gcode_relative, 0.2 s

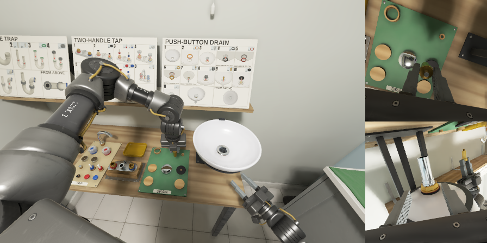R 493 -92 894, 62 79 0, -79 62 0, 56. L 522 226 920, 19 7 -98, 37 -93 1, 24. Base. Head 21 40. Camera 130 32 1469, 72 28 -64, 36 -93 0

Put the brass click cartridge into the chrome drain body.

T2 G91 G1 X-9.4 Y-4.0 Z46.8 A0.1 B0.3 C2.8 S14.7
